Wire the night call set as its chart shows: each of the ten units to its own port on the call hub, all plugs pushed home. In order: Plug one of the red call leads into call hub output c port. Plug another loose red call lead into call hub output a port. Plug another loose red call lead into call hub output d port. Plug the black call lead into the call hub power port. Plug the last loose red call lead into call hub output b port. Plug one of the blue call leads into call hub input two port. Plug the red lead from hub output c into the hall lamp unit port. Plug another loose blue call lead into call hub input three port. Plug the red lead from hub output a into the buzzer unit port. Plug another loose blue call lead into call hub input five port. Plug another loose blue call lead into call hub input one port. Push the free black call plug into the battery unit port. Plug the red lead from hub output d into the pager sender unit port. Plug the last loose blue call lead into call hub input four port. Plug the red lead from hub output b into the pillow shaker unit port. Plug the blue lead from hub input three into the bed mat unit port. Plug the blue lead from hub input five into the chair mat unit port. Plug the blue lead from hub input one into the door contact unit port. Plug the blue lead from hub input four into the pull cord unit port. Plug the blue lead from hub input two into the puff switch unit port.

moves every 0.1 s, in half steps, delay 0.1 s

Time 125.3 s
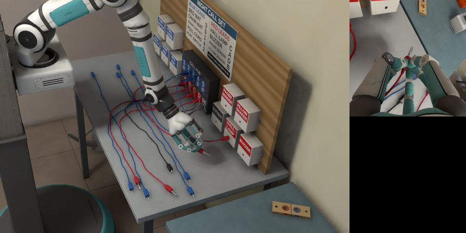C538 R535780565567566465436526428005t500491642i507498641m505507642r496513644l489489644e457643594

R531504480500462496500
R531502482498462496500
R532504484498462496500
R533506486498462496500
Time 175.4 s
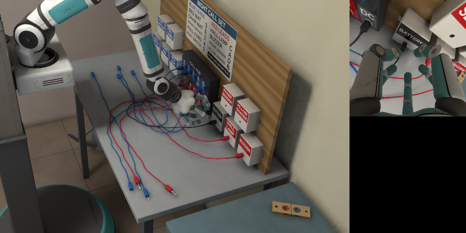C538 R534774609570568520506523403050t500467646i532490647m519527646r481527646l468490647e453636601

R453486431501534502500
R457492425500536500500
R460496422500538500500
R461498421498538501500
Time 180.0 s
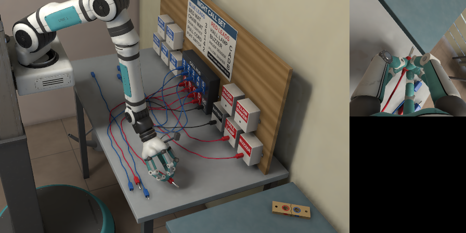C538 R506788536548570447415522453008t500489640i505498637m507508640r497514641l488490642e453645579

Rr504481488
hold
R498494501
R497476508499494498500
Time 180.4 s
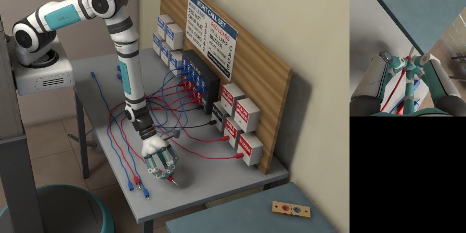C538 R506787536547570447415522453008t500489640i505498637m507508640r497514642l488490642e453645579

R495454518499488498500
R497440529501478497500
R506438543501470497500l516515487
R515442555499466498500t500509495i490504493m490487489r505479487l517516486
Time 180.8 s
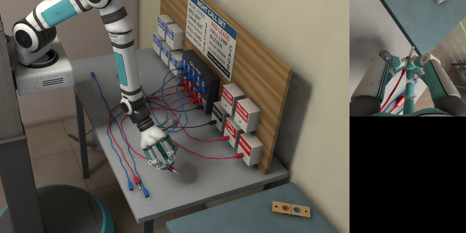C538 R506776543556569455423523440008t500489640i505498637m507508640r497514642l488491642e446635582

R523448564499464498500t500511492i487505490m488485486r507476483l521517482
R527456569501464497500t500514490i484506486m486482482r509474479l524518478
R531462572500464496500t500515489i482506485m485481480r509472477l525518476
R532466573500462496500
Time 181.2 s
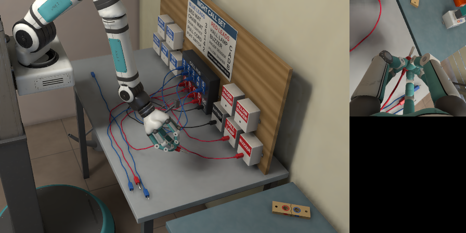C538 R513767558567568470442524422008t500490640i505499637m507509640r497514642l488491642e441627587

R532470573501462497500l525519476
R534470573501462497500i483505485
R536470574498464496500
R534472575498464496500
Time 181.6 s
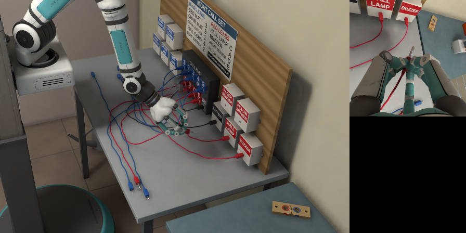C538 R521760574574567489465524409008t500490640i504499636m507509640r497514642l488491642e439624592

R536474574501462497500t500512491i485505488m487483483r507474480l522518479
R540476572501462497500i485505487m487482482r508473479l523519478
R543482571501462497500t500514489i483505485m486481480r509472477l524519476
R549498564501464497500
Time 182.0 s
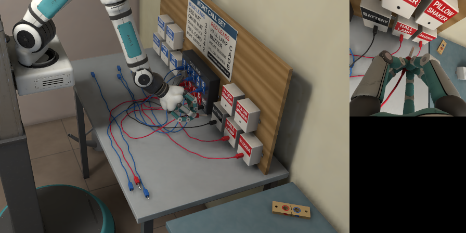C538 R530756591575565510492524403008t500490640i504499636m507509640r497514642l488491642e439623595

R555510557501466497500l524520476
R554518544501470497500m486481481r512474477l526515477
R548518531501476497500
R542512521501486497500
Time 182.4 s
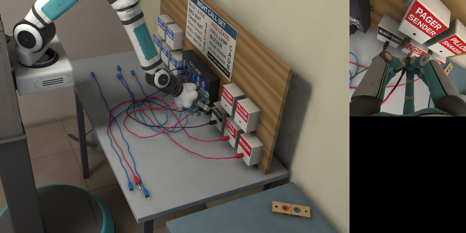C538 R542759601572564526514524404008t500490639i504499636m506509640r497514642l488490642e447631595

R533506516t500509494i489503491m489485487r509478483l520514483
R517502508t500506496i493502495m492489491r506482487l516512487
R503498503500500500500
R497496499
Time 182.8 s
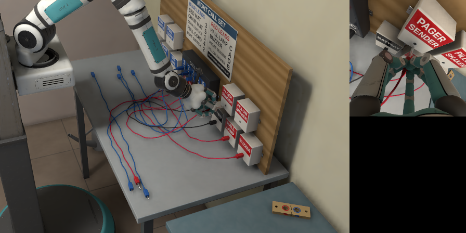C538 R546761603572564528516524404008t500489640i505498637m507509640r497514642l488490642e450633596

hold
hold
hold
R503496503
R508494503
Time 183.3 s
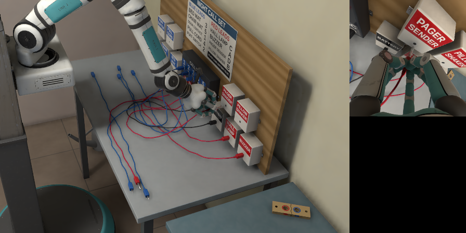C538 R547760603572564528516524404008t500489640i505498637m507509640r497514642l488490642e450633596

R508496503
R506498504
R506498504
R507496506
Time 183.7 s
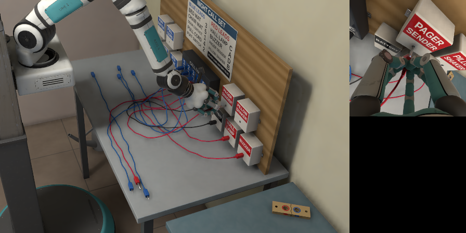C538 R549760604572564528516524404008t500489640i505498637m507509640r497514642l488490642e450634597

R509498505
R509498505
R505498502
hold
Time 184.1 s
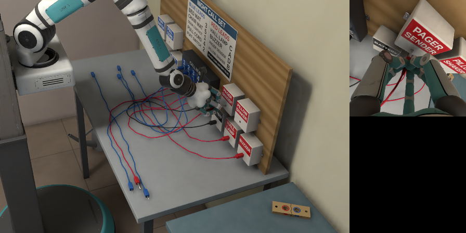C538 R551760605572564528516524404008t500489640i505498637m507509640r497514642l488490642e451634597

hold
R500498500
R503498501
R506498504
R511498506t500510494i489504492m489486488r508479484l520513484
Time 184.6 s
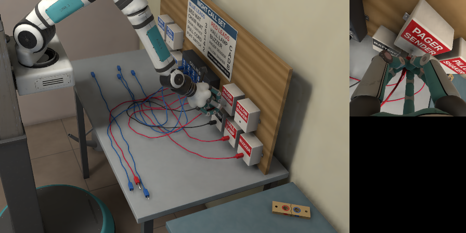C538 R551760605572564528516524404008t500489640i505498637m507509640r497514642l488490642e451635597

R514498507t500512491i486505488m487483484r510476480l523515480
R514498507t500515489i483506485m485481480r512474476l525516476
R514496507r512474477l525516477
R519496509t500514490m486481481
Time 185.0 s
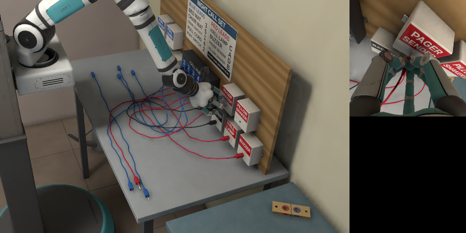C538 R553760606571564528516524404008t500490639i504499636m506509639r497514641l488490642e452636598

R522496510i484505486
R520496511
R519496509
R517496508
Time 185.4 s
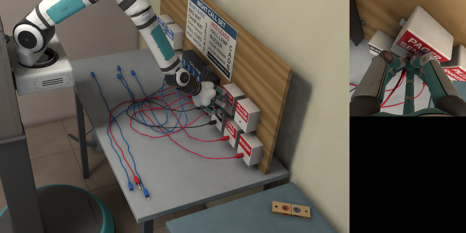C538 R556760607571564528516524404008t500490639i504499636m506509639r497514641l488490642e453637599

R517496508i484505487
hold
R511498504
R505498502
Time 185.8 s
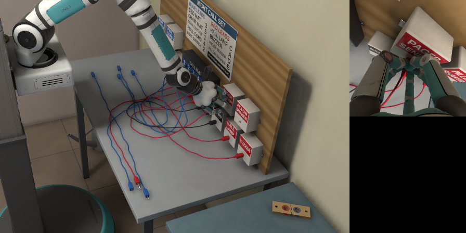C538 R556760608571564528516524404007t500490639i503499636m506509639r497514641l488490642e453637599

R503498503
hold
hold
R506496504t500510492i488504490m488483485r511478481l522513481
R506494504501500497500t500498500i502499501m497496496r502491493l508507493
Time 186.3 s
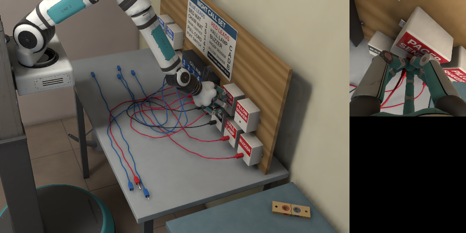C538 R556760608571564528516524404007t500490639i504499636m506509639r497514641l488490642e453637599

R506494504506500489500t500483506i521493509m509512505r491508503l489500503
R503492503510500478500t500478507i527491511m513518507r486514505l481497505
R497494499511500471500r485515506l479497506
R497492497511500471500i522493507r485511505l484499504
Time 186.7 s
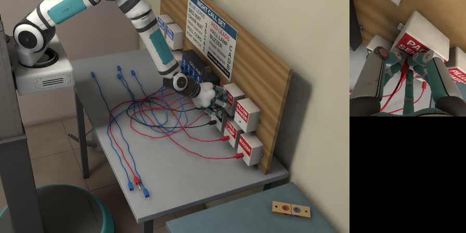C538 R556759608579553531519527406040t500472645i519494643m516522645r486525645l474489646e454639597

R497488499507500482500t500494502i519494505r493503502l494501501
R497486499503500492500t500496501i518494505r498499500
R495482498t500499500i518494504
R493478499498500501500i517495504
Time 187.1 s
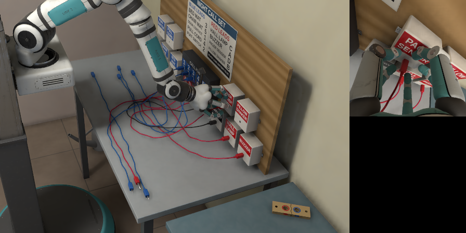C538 R555757607583545533521529407052t500466647i529491645m519526646r479528647l468489647e455640595

R487474495493498514500t500501500i515495504l501500500
R477470492490498526500i513496504r501499500
R466460486486500532500i509497503
R455456480484502533500i504499501
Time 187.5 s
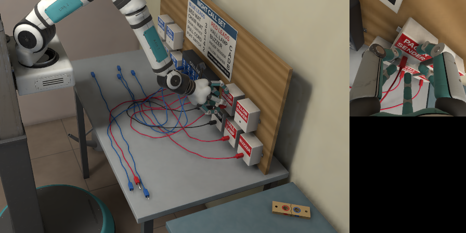C538 R550752605574560530518526405050t500467647i543486649m519526646r480527647l468490647e447630597

R448460470490510522500i492502499
R445472463498520510500i489503498
R442488457502528506500
R440500452502534504500i494502498
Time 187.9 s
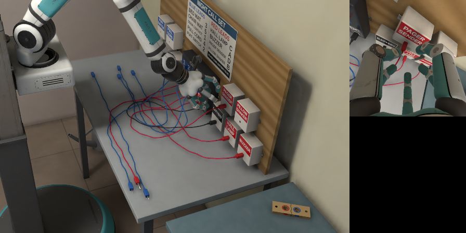C538 R539746598571568519502524403050t500467647i534489648m519526646r481526647l468490647e436621598

R441510445500536504500
R443514444500538504500
R445520443502538506500
R445522443502538504500
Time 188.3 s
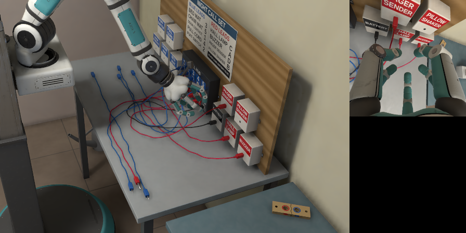C538 R527749585571570500475525406050t500467647i532490647m519526646r481526647l468490647e432618597

R446524441502538504500
R449526442502540504500
R449528442502540504500
R449528442500538504500
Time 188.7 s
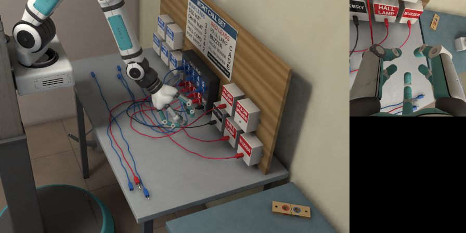C538 R516755572566572481449525418050t500467647i532490647m519526646r481526647l468490647e432618596

R449528442501538506500
R451526443502540504500
R451528443502540504500
R451530443500538504500
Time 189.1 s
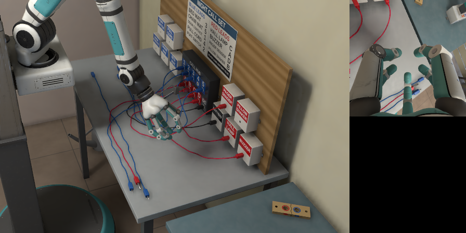C538 R505762560556575465427524436050t500467647i532490647m519526646r481526647l468490647e434620593

R453528442500538504500
R451530443502538504500
R453532442502538504500
R456534443502540504500
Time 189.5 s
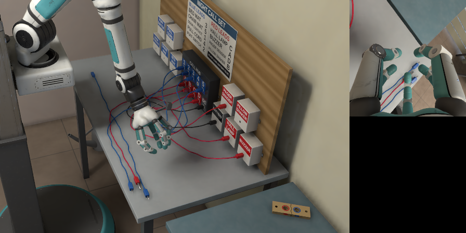C538 R494769547542577452412522459050t500467647i532490647m519526646r481526647l468490647e438624588

R458538444502540504500
R462542447500536504500
R473542457500532504500
R485540470502526504500
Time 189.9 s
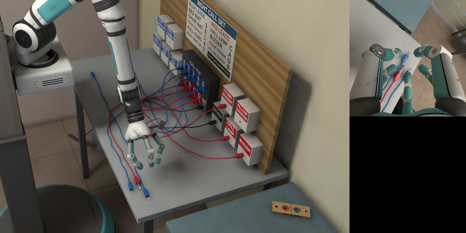C538 R486778535525578443403520484050t500467647i532490647m519526646r481526647l468490647e443631583

R491524484501514502500
hold
R498498501
hold
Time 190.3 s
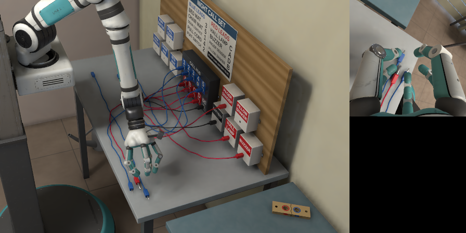C538 R485781533521579442402519491050t500467647i532490647m519526646r481526647l468490647e446634581

R500500500t500502500i498501500m499499500r501499500l502501500
R502512490t500503499i497501499m498498499r503497499l504501499
R505528482t500508497i490503496m494492497r507491496l511504496
R507544475t500501500i499500500m500499500r501498500l501501500
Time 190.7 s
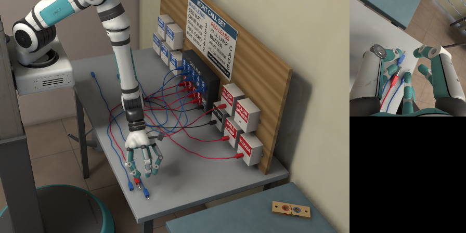C538 R486784531521579442402519491043t500470646i529491646m517524645r483524646l472491646e447637579

R509552475500498500500m501501501r499501501l498500501
R504552483r497504502
R500546496
R498534501
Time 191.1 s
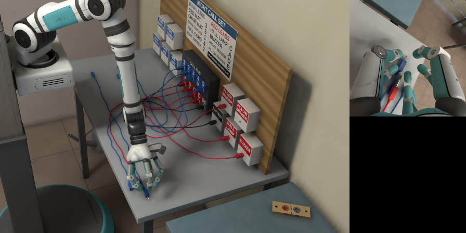C538 R487796528521579442402519490045t500469647i529490646m518525646r482524647l471491647e453647575

R498522501502500499500t500502500i499500500m499499500r501498500l502500500
R496510502t500505500i496502500m497496500r503495500l505501500
R497504503t500509500i492503500m495494500r505493500l508502500
R498502505t500511500i490503500m494492500r507491500l510504500
